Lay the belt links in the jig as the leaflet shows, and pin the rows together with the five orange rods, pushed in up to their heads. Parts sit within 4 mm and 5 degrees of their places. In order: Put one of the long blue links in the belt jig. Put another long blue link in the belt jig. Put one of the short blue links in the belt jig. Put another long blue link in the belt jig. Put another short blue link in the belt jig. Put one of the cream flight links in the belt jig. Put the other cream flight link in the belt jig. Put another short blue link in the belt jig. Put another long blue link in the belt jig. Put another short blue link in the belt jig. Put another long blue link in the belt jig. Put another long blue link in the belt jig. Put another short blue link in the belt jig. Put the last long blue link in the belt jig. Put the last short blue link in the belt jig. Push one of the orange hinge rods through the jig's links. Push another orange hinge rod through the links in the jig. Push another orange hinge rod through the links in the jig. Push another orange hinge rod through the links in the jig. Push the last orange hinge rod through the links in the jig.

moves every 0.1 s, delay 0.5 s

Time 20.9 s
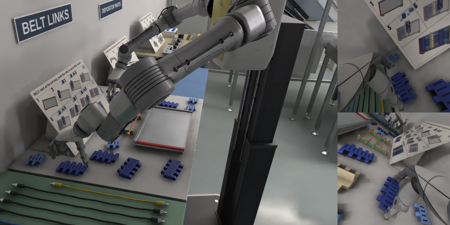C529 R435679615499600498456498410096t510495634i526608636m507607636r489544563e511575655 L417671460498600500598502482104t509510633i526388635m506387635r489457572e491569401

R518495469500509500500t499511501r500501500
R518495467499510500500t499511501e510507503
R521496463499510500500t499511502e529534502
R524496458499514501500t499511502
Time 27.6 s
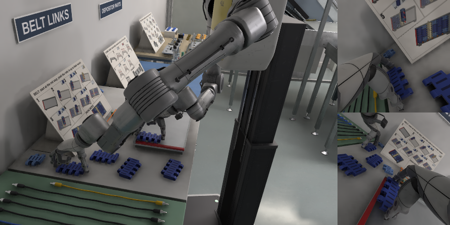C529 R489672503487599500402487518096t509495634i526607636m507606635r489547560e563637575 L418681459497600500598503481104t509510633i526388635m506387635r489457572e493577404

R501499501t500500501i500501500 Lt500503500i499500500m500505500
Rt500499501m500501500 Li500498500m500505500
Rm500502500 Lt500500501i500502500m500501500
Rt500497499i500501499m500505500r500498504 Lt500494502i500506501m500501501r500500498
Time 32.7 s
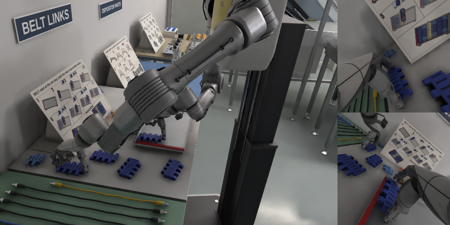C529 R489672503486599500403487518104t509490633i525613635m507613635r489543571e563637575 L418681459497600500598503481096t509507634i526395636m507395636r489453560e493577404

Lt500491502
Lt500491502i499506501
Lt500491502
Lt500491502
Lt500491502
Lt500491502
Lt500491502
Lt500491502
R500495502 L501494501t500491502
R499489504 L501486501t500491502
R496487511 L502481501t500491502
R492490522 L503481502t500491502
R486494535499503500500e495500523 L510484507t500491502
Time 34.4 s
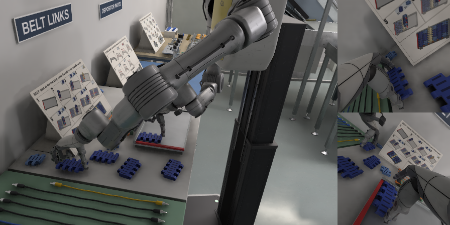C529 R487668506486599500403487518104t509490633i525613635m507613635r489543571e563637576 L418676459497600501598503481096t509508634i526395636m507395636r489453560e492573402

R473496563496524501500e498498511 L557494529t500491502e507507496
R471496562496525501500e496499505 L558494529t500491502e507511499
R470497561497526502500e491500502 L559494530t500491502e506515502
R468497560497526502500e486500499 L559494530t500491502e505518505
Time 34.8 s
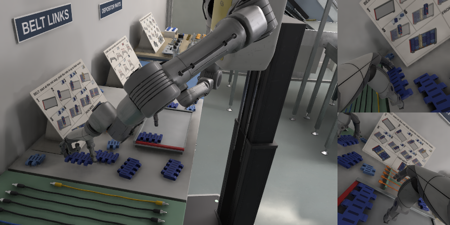C529 R478666527487599499405488530104t509490633i525613635m507613635r489543571e562636587 L428671464497600500598504481096t509507634i526395636m506395636r489453560e494570399

R466497559497526503500e481501498 L559495530t500491502e505522509
R464496558497526503500e475501496 L559495531500500499500t500491502e505525513
R462496556498525503500e469500495 L559494531t500491502e505529516
R460496555498525504500e463498495 L560494530t500491502e507533520
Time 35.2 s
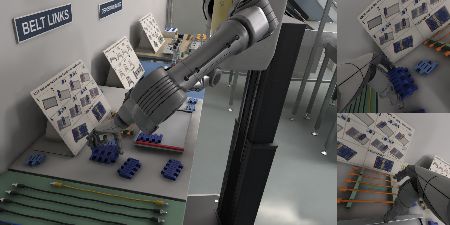C529 R466665552485599497421490561104t509490633i525613635m507613635r489543571e561635594 L451668475496600501598504481096t509508634i526395636m506395636r489453560e497573396

R459496553498526504500e458497495 L560494530t500491502e508536525
R457496551498526505500e453494495 L558495530t500491502e510538528
R455496550499526505500e448490495 L555496529t500491502e512538531
R455496549499525504500e445486496 L548497525t500491502e513534529
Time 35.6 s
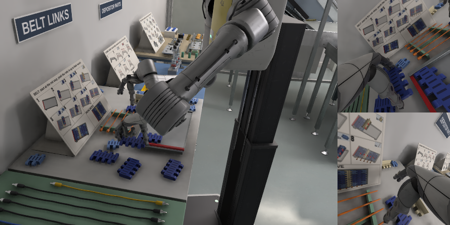C529 R451664577481598497449492585104t509490633i525613635m507613635r489543571e554635594 L476666487497600501598504482096t509507634i526395636m506395636r489453560e500582399

R455496548499524504500e444482498 L539499519t500491502e512527525
R458497545500521504500e447479500 L526503512t499491502e510518517
R462499539501516504500e453478503 L514508506t499491502e507510509
R469506532501510503500 L507512501t500490502i500506501m500505500e504504502
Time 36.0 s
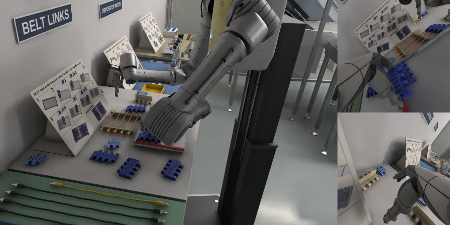C529 R431662603474597503488494599104t509490633i525613635m507613635r489543571e532633592 L503663500497600501598503482096t509507634i525395636m506395636r489453560e506601411

R477515524501506502500 L503512497t500490502e502500497
R486520516 L501509496t500490502e501498496
R493521508500501500500 Lt500490502
R498516502 Lt500490502
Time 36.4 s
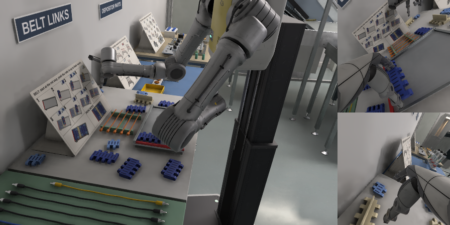C529 R413662622471595509518496598104t509490633i525613635m507613635r489543571e511625593 L514664506497600501598503482096t509508634i525396636m506395636r489453560e510610419

Lt500490502
Lt500490502
Lt500490502
R501502499501500500500 Lt500490502
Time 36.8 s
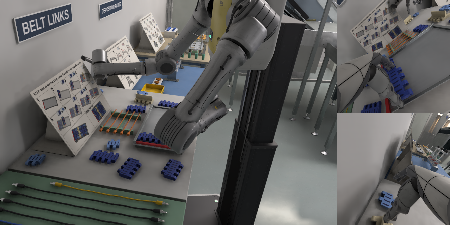C529 R406668630471595511523496597104t509490633i525613635m507613635r489543571e503620594 L514668505497600501598503481096t509507634i526396636m507395636r489453560e511610418

Lt500490502
Lt500490502
Rt500502500 Lt500490502
Lt500490502
Lt500490502
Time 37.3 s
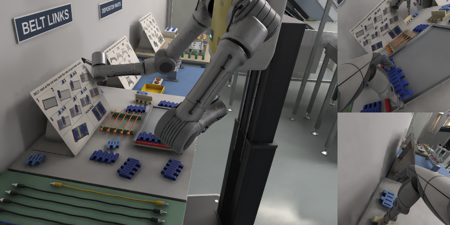C529 R405671631470595511524496597104t509489632i525613635m507613635r489543571e502620594 L515668505497600501598503481096t509507634i526396636m507395636r489453560e511610418

Rt500503500 Lt500490502
Rt501505501 Lt500490502
L500500500t500490502
Rt501506502 Lt500490502
Lt500490502
Lt500490502
Rt501505501 Lt500490502
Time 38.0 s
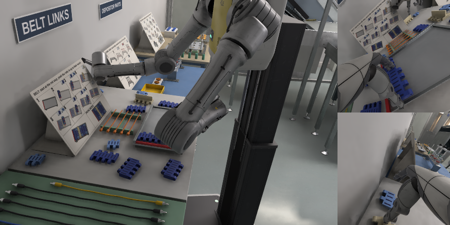C529 R405671630470595511524497597104t509489632i525613635m507613635r489543571e502620594 L515668505497600501598503481096t509507634i526396636m507395636r489453560e511610418

Rt501504501 Lt500490502
Rt501509503i500496501m500497500 L501500501500499500500t500490502
Rt502511502i500493501m500494500 L501501503501498500500t500490502
Rt502514501i500490500m500491500 L501503503501498500500t500490502
Ri500490499m500489500 L499503500t500490502
Rt502512500i500490499m500489500 L498502497
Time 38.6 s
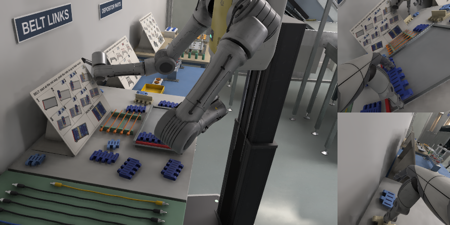C529 R405671630470595510524497597104t509490632i525613635m507613635r489543571e502620594 L514668505497600501598503481096t509507634i526396636m507395636r489453560e511610418

R502503500t502512500i500490500m500489500 L498501494
Rt501507500i500494500m500489500 L499500492
Rt501508500i500494500m500495500 L500500492
R502506500t501507501m500496500 L500500492
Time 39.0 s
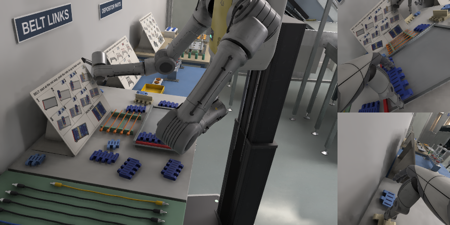C529 R405670630470595510524497597092t510496633i525603636m507605635r489543571e502620594 L514670506497600502599503484096t509507634i526396636m507395636r489453560e512611419

R502513499t500507501m500499500 L499500493e497494493
R503520498502500499500t501511500i500496500m500496499r500500497 L499500495500500501500e497495496
R503528499t501514500i500494500m500495499 L500501498500500504500e501500499
R503535501503500497500t500502500i500501500m500500501r500500501 L500502500501500506500e506505500
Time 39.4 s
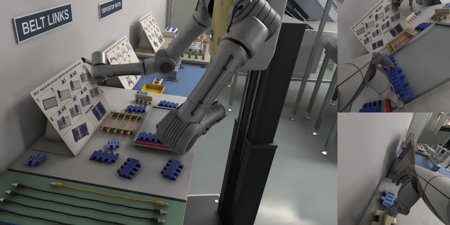C529 R405670630470595510524497597070t511506633i525592635m507592635r489543571e502620594 L513670503497600502599503484096t509507634i526396636m507395636r489453560e513610416

R503540503t500501502i500502501m500502501 L500503503501500507500
R504542505i500503500 L498503504501500505500e512508498
R496505504500500499500t500500503i500499500m500499500 L494499504499500497500e498497498
Rt500501503i500499500m500499500
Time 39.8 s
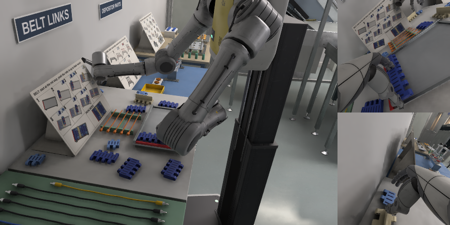C529 R405670629469594510523498597061t512511633i525588635m507588635r489543570e502619594 L514670500496600502599505484096t509507634i526396636m507395636r489453560e512608414

hold
R502504498t500501500 L502498499
hold
Rt500500499 Lt501487503m500502500
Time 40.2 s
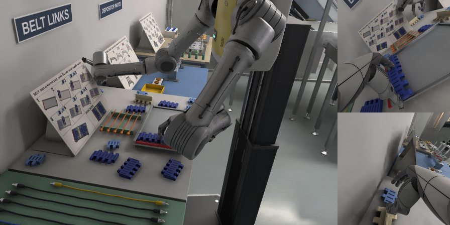C529 R405671629467594506522502597059t513514633i525589635m507589636r489543571e501619593 L515671499488599504598513484096t509507634i526396636m507395636r489453560e516610414

Lt501489503
hold
Lt501489502m499504500
hold
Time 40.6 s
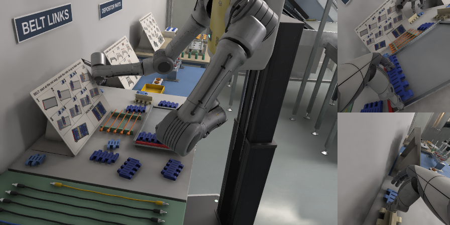C529 R403673630469595507523500597058t513514635i525588636m507588636r489543572e501619594 L512671501492600502598508484096t509509633i526397636m507397636r489453560e514609413

R502495499
R502489499 L502500500
R504484500 L501500501
R510485500 L500501501
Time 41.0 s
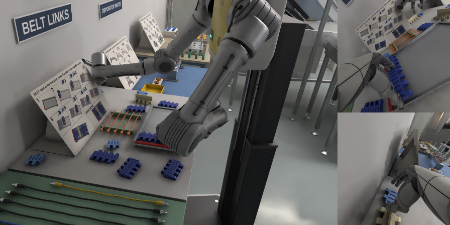C529 R403673630469595508523499597058t513514634i525588636m507588636r489543572e501619593 L513671500492600502598509484096t509508634i526396636m507395636r489453560e514609413

R519489500
R532495500500499498500
R544498500500497496500
R555501500499495492500
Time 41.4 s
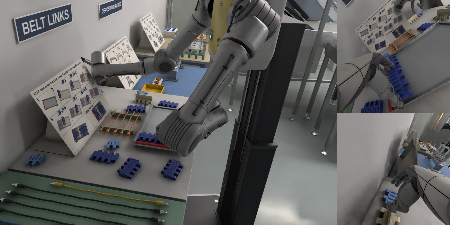C529 R403670630469595508522499597058t513514634i525588636m507588636r489543572e501619594 L513671500492600502598509484096t509507634i526396636m506395636r489453560e514609413

R561502500499493489500e546516511
R564502501500492488500e547513513
R565502501500492487500e548510512
R565502500500493487500e547508510
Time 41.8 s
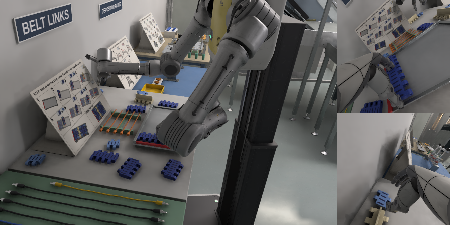C529 R413666630470595507521499598058t513514634i525588636m507588636r489543572e509623595 L513671501492600502598509484096t509507634i526396636m506395636r489453560e514609414

R562503500501493488500e546505508
R555505500501494490500e543503506
R545507499500496493500e536501504 Lt500490502i499506500m500505500
R531510499
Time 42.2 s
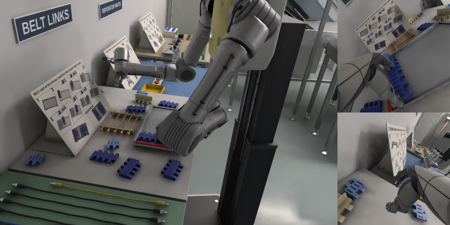C529 R442667630485599504510497599058t513514634i525588636m507588636r489543572e535632600 L513671501492600502598509484096t509507634i526396636m506395636r489453560e514609414

R519510500500500498500
R508505500
Lt500490502
Lt500490502
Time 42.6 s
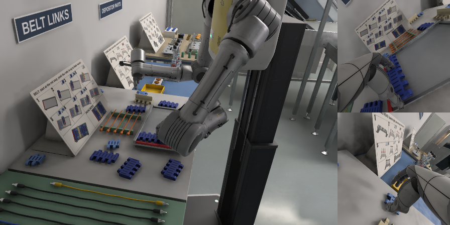C529 R463668629497600505501495600058t513514634i525588636m507588636r489543572e550633602 L513671501492600502598509484096t509507634i526396636m506395636r489453560e514609414

Lt500490502
Lt500490502
Lt500490502
Lt500490502
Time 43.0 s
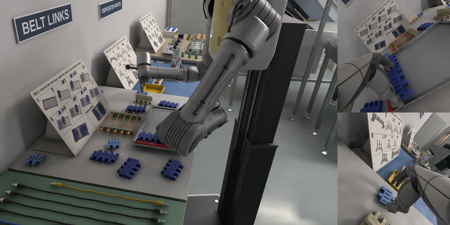C529 R470672629500600504501496600058t513514634i525588636m507588636r489543572e558633602 L513671501492600502598509484096t509508634i525396635m506396635r489453560e514609414

Lt500490502
Lt500490502
Lt500490502
R502500499 Lt500490502
Lt500490502
R501499499 Lt499490502
Lt499490502
Lt499490502i500506501
Lt499491502i500505501m500504500
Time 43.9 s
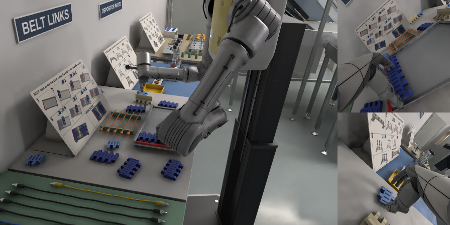C529 R470672629500600504501496600058t513514634i525588636m507588636r489543572e558633602 L513671501492600502598509484096t509508634i525396635m506396635r489453560e514609414

Lt500496501i500502500m500502500
Lt500501500i499500500m500499500
Li500499500
Li500499500m500499500
Lt500501500i500499500m500499500
Li500497501m500493500r500502504
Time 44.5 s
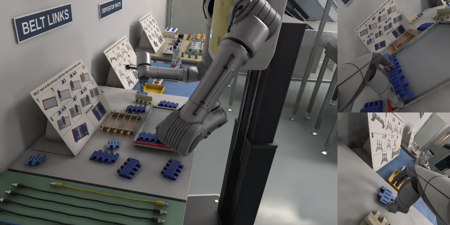C529 R470672629500600504501496600058t513514634i525588636m507588636r489543572e558633602 L513671501492600502598509484096t509508634i526396635m506396635r489453560e514609414

Li500492500r500501505
Lr500501506
Lr500501506
R501500499 Lm501499500r500501505
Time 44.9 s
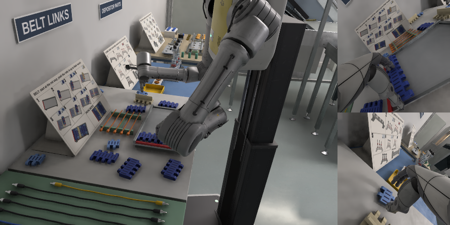C529 R470672629500600504501496600058t513514634i525588636m507588636r489543572e558633602 L513671501492600502598509484098t509509633i525395635m506395635r489453560e514609414

R501505499 L501494500r500502504
R501511500 L501487500
R502515501 L499484499
R501516500 L496484498e492493497
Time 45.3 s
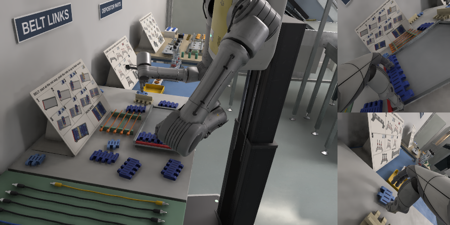C529 R470672629500600504501496600058t513514634i525588636m507588636r489543572e558633602 L513671501492600502598509484104t509511633i525389635m506388635r489454565e514609414

R501514500 L487488495e488487494
R501510499 L476493491e486480488
R501506499 L462497486500501499500e482471482
L452499482500502499500e480463478
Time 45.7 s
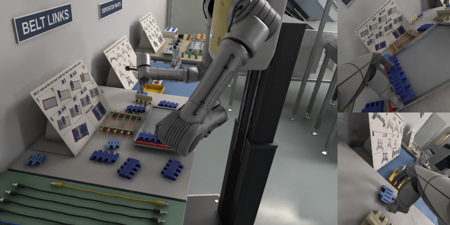C529 R470675629500600504501496600058t513514634i525588636m507588636r489543572e558634601 L513668501492600502598509484104t509511633i525389635m507388635r489457571e513609413

L444500480500502498500e479458478
L440499478500502498500e481457480
L439499478500502499500e483459483
L439499478500502499500e486462487
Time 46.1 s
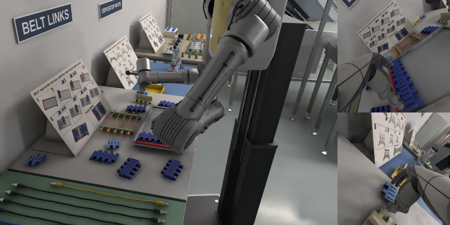C529 R471681629500600504501496600058t513514634i525588636m507588636r489543572e559634600 L505664498492600502598508483104t509511633i525389635m507387635r489457571e508601409

L439499478500502499500e487466491
L440500478499502499500e488471495
L447504481500502499500e490481500
L458509485e493491503
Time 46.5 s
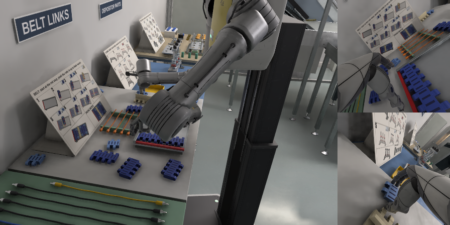C529 R470681629500600505501495600058t513514634i525588636m507588636r489543572e559634600 L484664491495600502598506481104t509511633i525389635m507387635r489457571e501588402

L473514489e497502504
L486516494e500509505
L495512498e501509504
Le501505502
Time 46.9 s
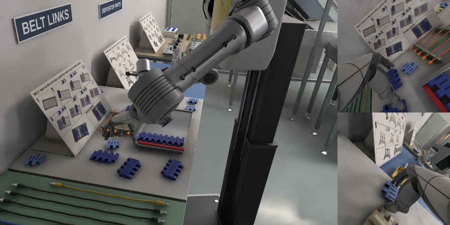C529 R470681629500600505501495600058t513514634i525588636m507588636r489543572e559634600 L458665482497600501597503478104t509511633i525389635m507387635r489457571e495573399

hold
hold
hold
R501499500t500503500i500497500m500497500
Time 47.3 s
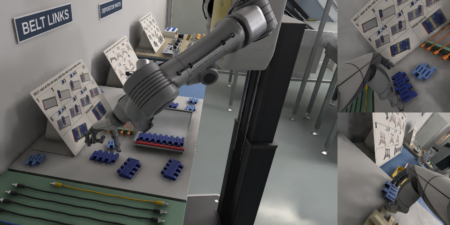C529 R470681629500600504501496600058t513514634i525588636m507588636r489543572e559634600 L445671478498600501597502477104t509511633i525389635m507387635r489457571e493573400

Rt501505500i500495500m500495500
Rm500495500
Rt501504500i500495500m500495500
Rt501504500i500495500m500495500
Rt500499500i500494500m500494500
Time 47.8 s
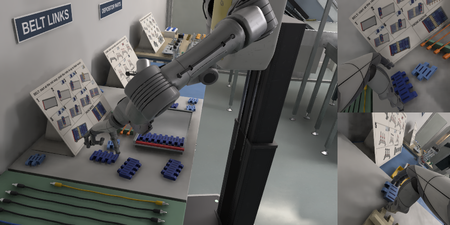C529 R470681629500600504501496600058t513514634i525588636m507588636r489543572e559634600 L444672478497600501597503477104t509511633i525389635m507387635r489457571e494573400

Rt500502500i500499500m500499500
Rt500507499i500498499m500498499r500500498
Rt501514498i500498499m500497498r500500497
Rt501513498i500496499r500500497
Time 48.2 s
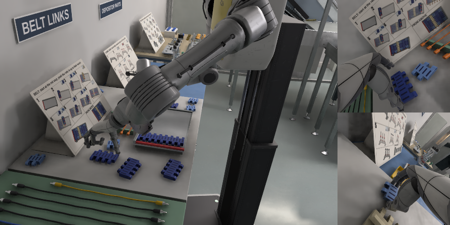C529 R470681629500600504501496600047t513518634i525582636m507582636r489543572e559634600 L444672478497600501597503477104t509511633i525389635m507387635r489457571e494574400

Rt501512498i499494499m500494498r500500497
Rt501511498i499493499r500500497
Rt501511499m500493499r500500497
Rt501511499r500500497
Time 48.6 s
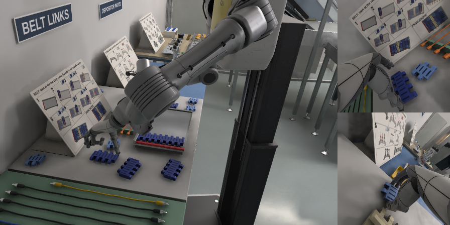C529 R470681629500600504501496600047t513518634i526581635m507581636r489543571e559634600 L444672478497600501597503477104t509511633i525389635m507387635r489457571e494574400

Rt501512499r500501497
Rt501512498r500501497
R501496500t501512498r500501497
R501489500t501512498
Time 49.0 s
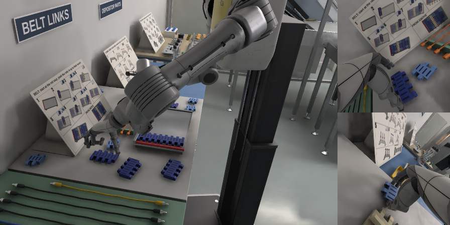C529 R470681629500600504501496600045t514520634i525581635m507581635r489543566e559634600 L444672478497600501597503477104t509511633i525389635m507387635r489457571e494574400

R501481500t501512498r500501498
R501476500t501512498e496498505
R501476495500498500500t501512498r500502499e496499505
R503480485500497500500t501512498e499501499
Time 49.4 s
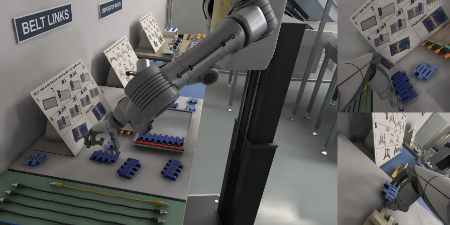C529 R470681629500600504501496600045t513519634i525580635m507580636r489544563e559634600 L444672478497600501597503477104t509511633i525389635m507387635r489457571e494574400

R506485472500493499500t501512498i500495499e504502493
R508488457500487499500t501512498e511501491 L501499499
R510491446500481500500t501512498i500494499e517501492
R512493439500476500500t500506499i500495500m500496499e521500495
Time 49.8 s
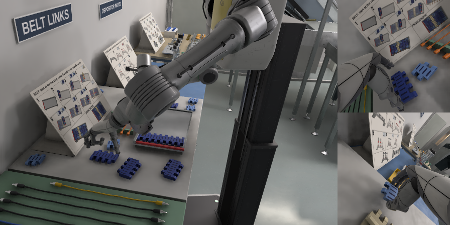C529 R470672628500600504500496600045t513519634i525580635m507581636r489546561e559633602 L444672478497600501597503477104t509511633i525389635m507387635r489457571e494574401

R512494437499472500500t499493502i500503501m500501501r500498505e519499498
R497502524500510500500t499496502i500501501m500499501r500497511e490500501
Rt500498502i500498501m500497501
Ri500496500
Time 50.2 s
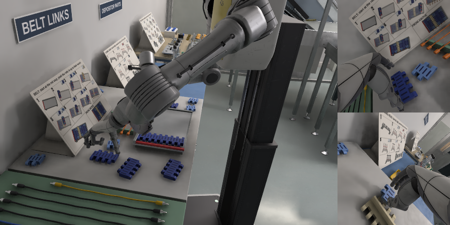C529 R472667615500600505486495599030t515530632i525576634m507575634r489547560e561634600 L444672478497600501597503477104t509511633i525389635m507387635r489457571e494573400

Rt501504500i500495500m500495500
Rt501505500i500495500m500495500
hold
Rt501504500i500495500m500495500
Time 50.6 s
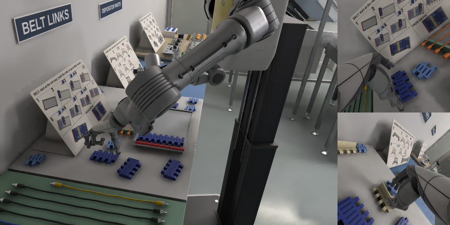C529 R473666611499600505481495598031t515527634i525575635m507573635r489544570e564634599 L445672477497600501597503477104t509511633i525389635m507387635r489457571e494573400

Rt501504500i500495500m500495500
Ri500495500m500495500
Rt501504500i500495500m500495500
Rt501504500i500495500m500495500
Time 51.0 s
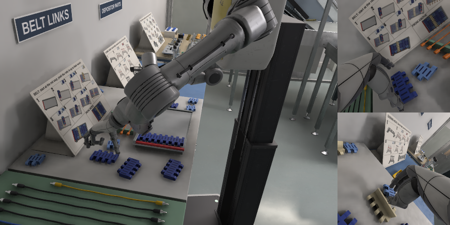C529 R473666611499600505482495598021t515532634i525569635m507568635r489544571e564634599 L444672478497600501597503477104t509511633i525389635m507387635r489457571e494573400

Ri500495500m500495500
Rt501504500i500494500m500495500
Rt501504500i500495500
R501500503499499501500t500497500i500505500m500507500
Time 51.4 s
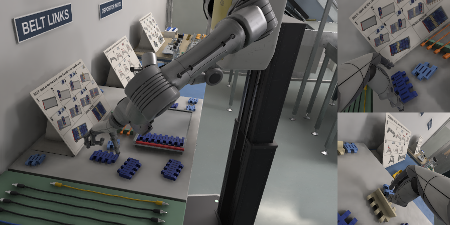C529 R473667611499600505482495598009t516537634i525563636m507561635r489544571e564634599 L444672478498600501597503477104t509511633i525389635m507387635r489457571e494574400

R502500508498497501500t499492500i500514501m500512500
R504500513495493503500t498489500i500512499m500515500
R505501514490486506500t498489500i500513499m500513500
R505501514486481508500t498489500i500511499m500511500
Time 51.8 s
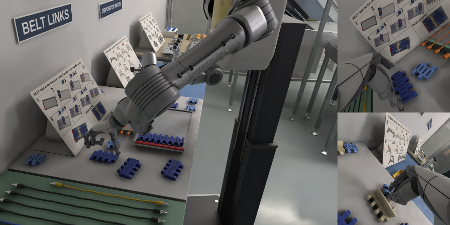C529 R473666611499600505482495598000t517542634i526556636m507555635r489544571e564634599 L444672478497600501597503477104t509511633i525389635m507387635r489457571e494573400

R505501514483479508500t498489500i500512500m500511500
R504502513485482507500t498488500i500511500m500511500e528480535
R503504513489487505500t498488500i500511500m500511500e519483528
R502504510494493503500i500509500m500509500
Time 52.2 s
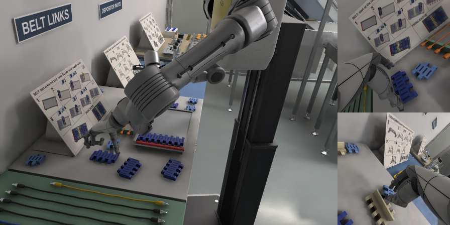C529 R474667614496600500474499597019t516533634i525568636m507568635r489544571e567633602 L444672477498600501597503477104t509511633i525389635m507387635r489457571e494573400

R502502505t499495500
hold
hold
R501499500
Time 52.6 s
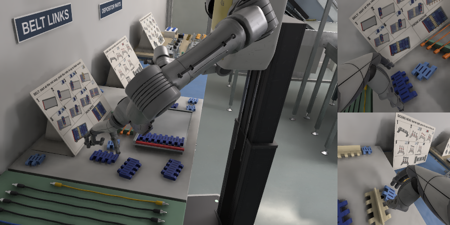C529 R475669620490596475448516584050t513518634i526584635m507584635r489544571e582624617 L445672478497600501597503477104t509511633i525389635m507387635r489457571e494574400

hold
hold
hold
R501506499500499500500
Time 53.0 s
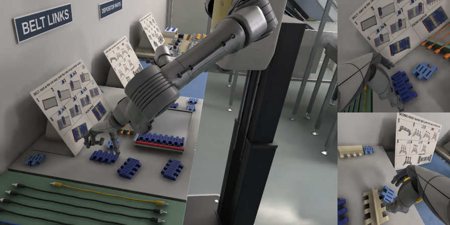C529 R475669621489596473446517582060t512513634i526589635m507589635r489544571e584623618 L444672478497600501597503477104t509511633i525389635m507387635r489457571e494574400

R501513499
R501517500
R501517500
R501514500
R501511500
